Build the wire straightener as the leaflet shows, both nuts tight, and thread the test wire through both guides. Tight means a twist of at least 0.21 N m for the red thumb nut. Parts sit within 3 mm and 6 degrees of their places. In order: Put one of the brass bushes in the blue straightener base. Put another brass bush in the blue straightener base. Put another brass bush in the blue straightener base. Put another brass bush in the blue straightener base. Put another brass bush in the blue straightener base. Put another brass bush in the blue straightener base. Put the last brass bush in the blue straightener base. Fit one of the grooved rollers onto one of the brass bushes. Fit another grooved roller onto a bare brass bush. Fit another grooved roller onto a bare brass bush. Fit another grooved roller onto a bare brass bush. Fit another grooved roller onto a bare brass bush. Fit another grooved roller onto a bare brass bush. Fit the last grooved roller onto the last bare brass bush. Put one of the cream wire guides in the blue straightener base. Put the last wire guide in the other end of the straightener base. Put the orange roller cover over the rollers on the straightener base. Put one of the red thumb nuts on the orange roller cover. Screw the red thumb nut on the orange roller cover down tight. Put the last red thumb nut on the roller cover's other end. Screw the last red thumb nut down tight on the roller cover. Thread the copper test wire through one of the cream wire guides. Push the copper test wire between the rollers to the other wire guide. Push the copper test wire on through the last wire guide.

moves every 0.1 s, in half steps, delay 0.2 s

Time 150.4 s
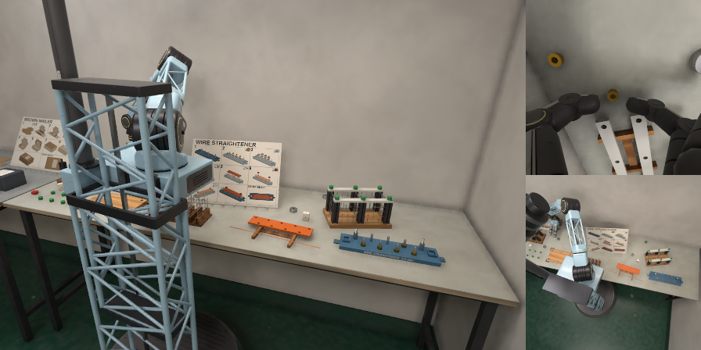C521 R326655658500600500453500412033t500471658i530624657m500527660r470625657e401513608

R498520498m500495500e496514504
Rt500503500m500495500e496506502
R500502500t500503500m500495500
Rt500504500m500495500
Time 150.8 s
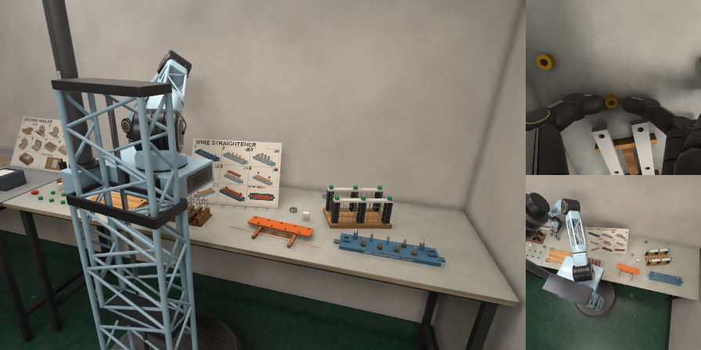C521 R325659658500600500453500412021t500476658i530624657m500520660r470625657e400516609

Rt500504500m500495500
Rt500504499m500495500
Rt500504499m500495500
Rt500501500m500499500
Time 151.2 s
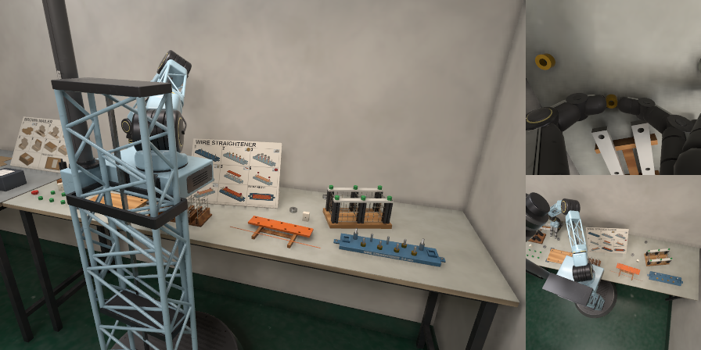C521 R325659658500600500453500412012t500480658i530624657m500514660r470625657e400516609

Rt500501499i500499501m500497498r500499501
Rt500502498i500495504m500495497r500494505
R500498500i500494505r500493506
R500486500t500503498i500493506m500495498r500492506
R500476500t500504498i500493505r500492506
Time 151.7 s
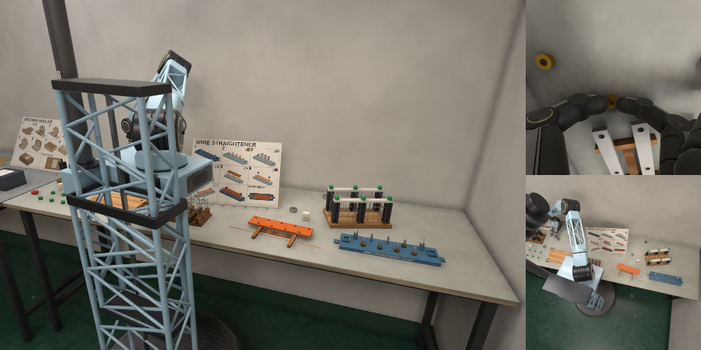C521 R325659658500600500453500412010t500480658i530621659m500513660r470621660e400516609

R500480498i500492506m500494497r500492506
Rt500505498i500492505m500493497r500492505
R500500500i500492505m500492496r500492505
Ri500492505r500492505
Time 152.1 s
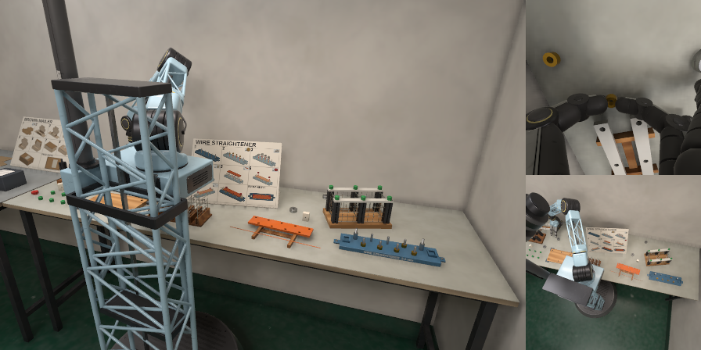C521 R325655658500600500453500412009t500480658i530613666m500513660r470612667e400513608

R502492500t500506497i500492505r500492505
R502462498i500492504r500492504
R504428498i500492504
R508402495500504500500i500493503r500496502
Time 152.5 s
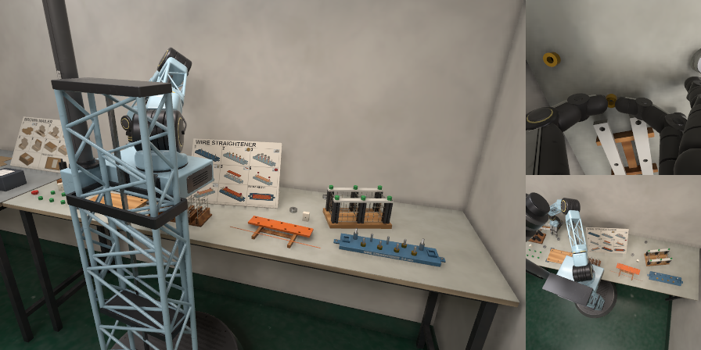C521 R325654658500600500453500412009t500480658i530603672m500513660r470602673e401511607

R514396493500508498500r500496502
R519394489500512500500e532432468
R527394484498514500500
R539398477498514500500
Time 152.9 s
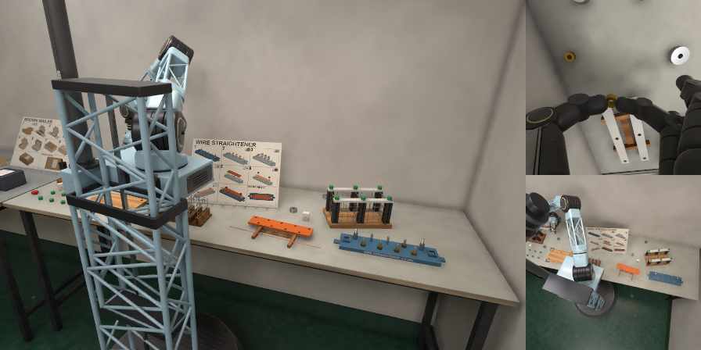C521 R327633657500600501450501414009t500480658i530595676m500513660r470596676e407496601

R546404473498512500500
R554412468498512500500
R564418464498514498500
R570426459498516498500
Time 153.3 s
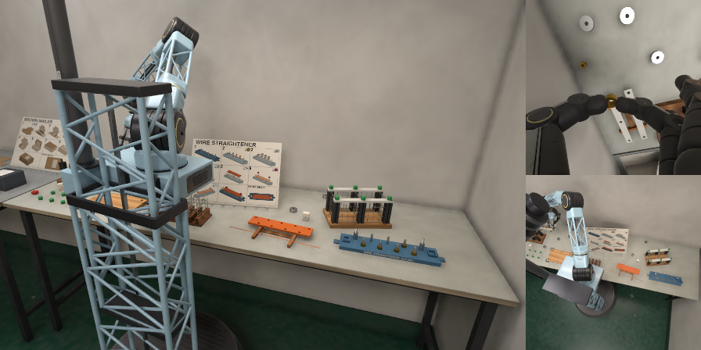C521 R336612652499600501441500419009t500480658i530595676m500513660r470595677e416479590

R575432455498514500500
R583442453498514500500
R585450450498514500500
R587458448498516498500
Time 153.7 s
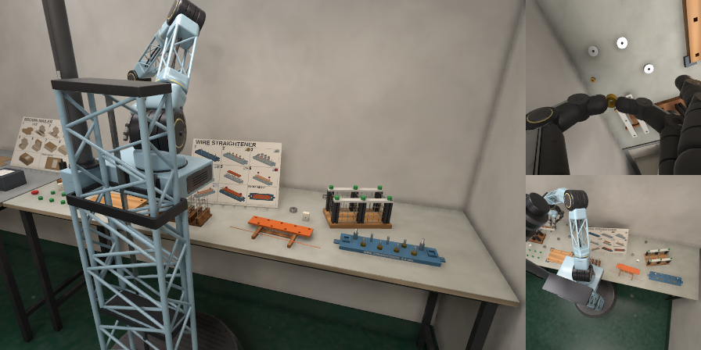C521 R351596643500600501433501426009t500480658i530595676m500513660r470595677e426464575

R591462448498516498500
R593468448498514500500
R595474448498514500500
R595478446498516500500
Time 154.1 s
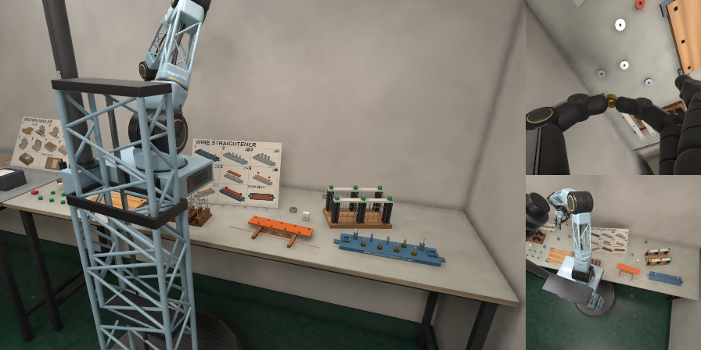C521 R370587631500600502425501434009t500480658i530595676m500513660r470595677e435452556

R593482444498516498500
R595486444498516498500e515468421
R595488446498516500500
R597492446498516500500
